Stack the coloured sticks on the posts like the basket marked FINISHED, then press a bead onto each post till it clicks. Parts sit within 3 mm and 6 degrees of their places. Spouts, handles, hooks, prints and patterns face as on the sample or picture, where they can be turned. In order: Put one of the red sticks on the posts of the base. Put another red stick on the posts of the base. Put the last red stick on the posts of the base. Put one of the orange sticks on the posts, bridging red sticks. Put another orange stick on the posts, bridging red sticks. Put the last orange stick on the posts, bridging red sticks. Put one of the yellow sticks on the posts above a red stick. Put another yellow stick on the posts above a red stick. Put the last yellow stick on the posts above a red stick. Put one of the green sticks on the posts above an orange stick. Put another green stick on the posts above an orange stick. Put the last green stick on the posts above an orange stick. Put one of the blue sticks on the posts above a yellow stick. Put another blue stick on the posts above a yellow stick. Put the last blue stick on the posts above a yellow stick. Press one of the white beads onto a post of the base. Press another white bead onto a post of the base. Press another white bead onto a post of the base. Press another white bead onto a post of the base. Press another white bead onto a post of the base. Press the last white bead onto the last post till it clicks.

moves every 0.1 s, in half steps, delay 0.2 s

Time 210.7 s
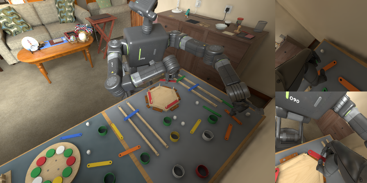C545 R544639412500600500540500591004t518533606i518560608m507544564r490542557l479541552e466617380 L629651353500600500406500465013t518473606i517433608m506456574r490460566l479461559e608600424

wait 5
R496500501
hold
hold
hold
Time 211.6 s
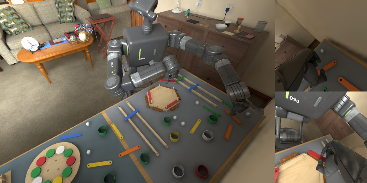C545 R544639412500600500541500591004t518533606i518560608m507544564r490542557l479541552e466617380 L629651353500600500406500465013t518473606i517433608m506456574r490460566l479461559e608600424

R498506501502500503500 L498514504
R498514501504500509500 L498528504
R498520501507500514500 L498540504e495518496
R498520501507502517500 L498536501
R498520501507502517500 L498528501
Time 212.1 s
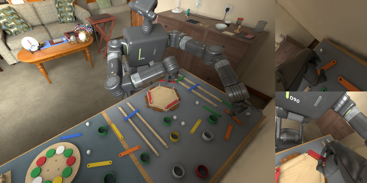C545 R544641412496600502541500591004t518533606i518560608m507544564r490542557l479541552e468618381 L629654354500600500406500465013t518473606i517433608m506456574r490460566l479461560e608602424

R497522502507502517500 L497520502
R498522501505500511500 L498510504
R498522501503500505500
R498520501
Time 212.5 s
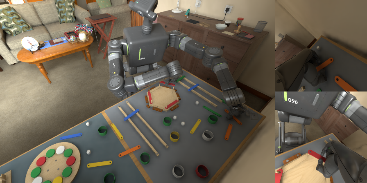C545 R543645412485599506542500591004t518533606i518560608m507544564r490542557l479541552e470619381 L629660354500600500406500465013t518473606i517433608m506456574r490460566l479461559e608604424

R498516501
hold
hold
hold
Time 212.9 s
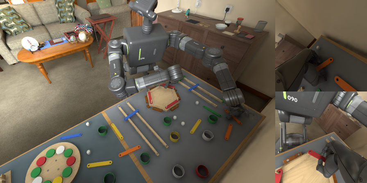C545 R543649412484598507541500591004t518533606i518560608m507544564r490542557l479541552e470621382 L629660354500600500406500465013t518473606i517433607m506456574r490460566l479461559e608604424

R498498501t499503498i501496498
Lt500499500
Lt499499500
hold
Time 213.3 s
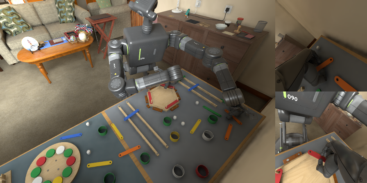C545 R543649412484598507542500591004t518533606i518560608m507544564r490542557l479541552e470621382 L629660354500600500406500465013t518473606i517433607m506456574r490460566l479461559e608604424

hold
R498506501498500497500 Lt500495500i500505501
R498516501497500495500
R497520502496500491500
R497518502495500489500 L496502501i501505500
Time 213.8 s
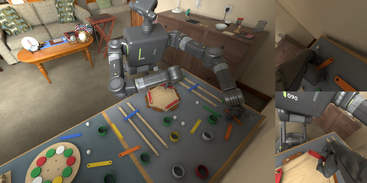C545 R544651412486599506542500591004t518533606i518560608m507544564r490542557l479541552e469622382 L629660354500600500406500465008t517469607i518436608m506456574r490460566l479461559e608604424

R498516501496500491500 Li501505500
R498516501497500492500t500502499i500497499 Lt501498500i501505500
R498510501t500501500i500499500 Lt501497500i499500500
R498504501499500498500t500499500i500501500 Lt501500499i500502499
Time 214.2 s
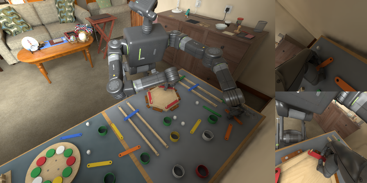C545 R544655412492600504542500591004t517533606i518560608m507544564r490542557l479541552e467625382 L629660354500600500406500465004t517467607i518440608m506456574r490460566l479461560e608604424

Rt500498500 Lt500498498i500504498m500500497r500500497l500500498
R498498501t500497500i500503500
Rt500495501i499506500m500499504r500498503l500499503 Li501504499m500500497r500500497l500500497
Rt500496500m500500506r500497504 Lm500500497r500500497
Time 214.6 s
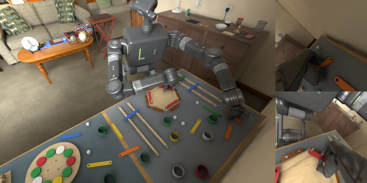C545 R544655412492600504542500591007t517531606i518561608m507544564r490542557l479541552e466625382 L629660354500600500406500465004t517467606i518440607m506456572r490460564l479461558e608604424

Rm500500506r500499506 Lm500500497r500500497l501499498
Rm500500505l500500502 Lm500500497r500500497l501499498
Rm500500504r500501503 Lt500497499m500500497l500499498
Rr500500502l500500502 Lm500500497r499499498l500500498
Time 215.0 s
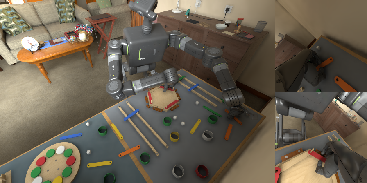C545 R544655412492600504542500591013t517527606i517566608m507543572r490540563l478540555e466625382 L629660354500600500406500465004t518467606i518440607m506456568r491460560l479460555e608604424

Rr500500502
Rl500500502 Lm500499498l500499498
Li500505499r500499499
R497490499500502500500 L497496502
R495476496500504500500l501500501 L497490502
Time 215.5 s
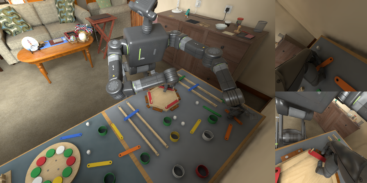C545 R544655412492600504542500591013t517527606i517566608m507544574r490540566l478540558e466625382 L629660354500600500406500465004t517467606i518440607m506455564r490459558l478459552e608604424

R488464482500512500500l501499501e483476492 L495482503
R477456465498522501500 L495474503
R467458450498534501500 L483468511500504500500
R463466440498540501500 L464462521500512500500
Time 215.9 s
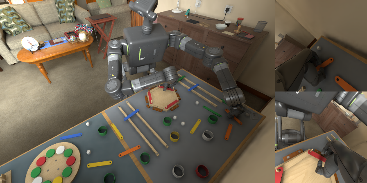C545 R542650408492600504548500588013t517527606i517566608m507544574r490540566l479539559e463622381 L629658354500600500406500465004t517467606i518441608m506455564r490459558l478459552e608603424

R460476435498544501500 L438458534500522500500
R460482435498544501500 L417458545500530500500e541460533
R459484434497544502500 L401462553500536500500e533442531
R459488434497544502500 L394466558500538500500e518426527
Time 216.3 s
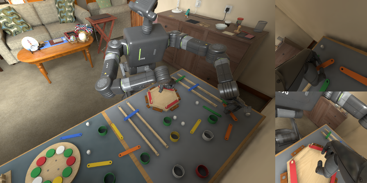C545 R534644395493600505573502568013t517527606i517566608m507544574r490540566l479539559e450619381 L616650360500600499402500480004t517467606i518441608m506455564r490459558l478459552e615598429

R460490433498544501500 L391472560501538502500e502420521
R460494433498544501500 L391476560501538502500e490424514
R461496434498544501500 L393478559503538501500e486442507
R460498435497544502500 L393480559503538501500e478446503
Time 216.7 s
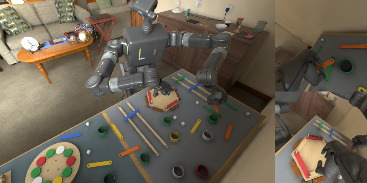C545 R527643383493600506588503547013t517527606i517566608m507544574r490540566l479539559e439617383 L598645370500600499400500502004t517467606i518441608m506455564r490459558l478459552e618583434

R461496434498544501500 L392480557501540502500e476454499
R460498435497544499500 L391480560501540502500e472464494
R461498434497544499500 L391482560501540502500e469478489
R461500434496544501500 L390482558500538500500e462480482
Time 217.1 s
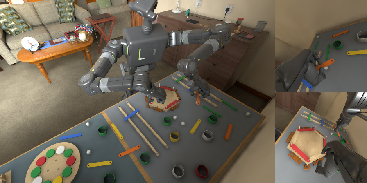C545 R518643369495600507599504516013t517527606i517566608m507544574r490540566l479539559e430615385 L575641382500600500405500531004t517467606i518441608m506455564r490459558l478459552e614574435

R463502436497542502500 L393486559500538500500e455482479
R461502434497544502500 L393486559501540502500e452482479
R461502434498544501500 L393488559501540502500e447482478
R460500435496544501500 L391486560501540502500
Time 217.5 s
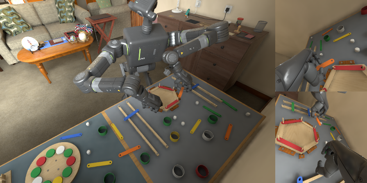C545 R512644357496600507599505491013t517527606i517566608m507544574r490540566l479539559e424614388 L557639392501600499414501552004t517467606i518441608m506455564r490459558l478459552e606570431

R461504437496544501500 L391490560500538500500
R461504434496544501500 L393492559501538502500
R463504433496544501500 L404494554501536502500
R463504436496544501500 L420498546501530502500
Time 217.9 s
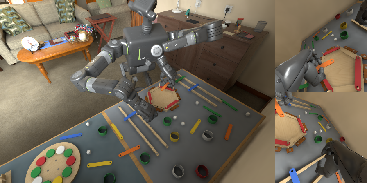C545 R504644344498600506592504462013t517527606i517566608m507544574r490540566l479539559e420613390 L535637403501600499431501572004t517467606i518441608m506455564r490459558l478459552e593567426

R464504438496544501500 L445504534500522500500
R464504438496542501500 L472512519
R461508434496544501500e499494498 L491512508
R463508436496544501500 Le497500499
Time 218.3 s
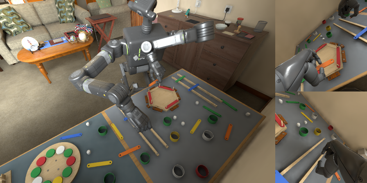C545 R497646331499600504577503437013t517527606i517566608m507544574r490540566l479539559e418613391 L523638409501600500443501582004t517467606i518441608m506455564r490459558l478459552e583567424

R463508436496544501500 L501500502
R463506436496542501500
R466510441496540501500
R472510451496534501500
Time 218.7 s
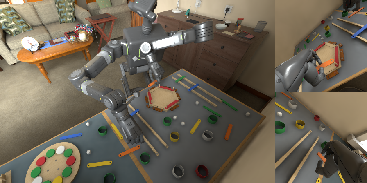C545 R488648317500600502553502415013t517527606i517566608m507544574r490540566l479539559e419612390 L523639410500600500443500582004t517467606i518441608m506455564r490459558l478459552e583566424

R480510466496526501500
R486506478497516499500
R493504490498508501500
hold
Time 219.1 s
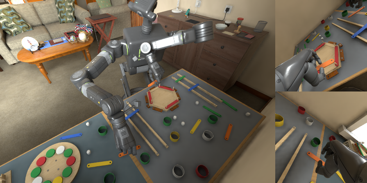C545 R484650310500600500539500408013t517527606i517566608m507544574r490540566l479539559e421613389 L523639409500600500443500582004t517467606i518441608m506455564r490459558l478459552e583566424

hold
R501498502
Lt499497499i501504497r500499499
hold
hold
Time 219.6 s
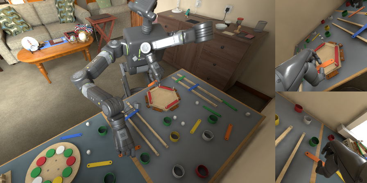C545 R484651310500600500539500408013t517527606i517566608m507544574r490540566l479539559e421613389 L523639409500600500443500582004t517467607i518441608m506455564r490459558l478459552e583566424

hold
hold
R502496503
R505494504
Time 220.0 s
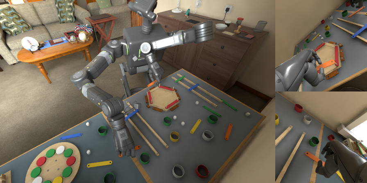C545 R484651310500600500539500408013t517527606i517566608m507544574r490540566l479539559e421613389 L523639409500600500443500582005t516468607i518441607m506455564r490458557l478459552e583566424

hold
R502496503
R499498503500502500500
hold
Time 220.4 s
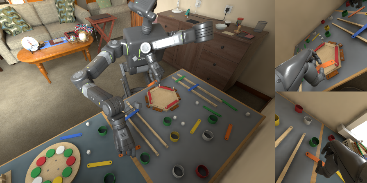C545 R485650310500600500539500408013t517527606i517566608m507544574r490540566l479539559e422613389 L523639409500600500443500582005t516468607i518441607m506455564r490458557l478459552e583566424

R501500502
R501512502 L501498502499500506500
R501528502 L502498503497498509500
R501538502 L504498502496496512500
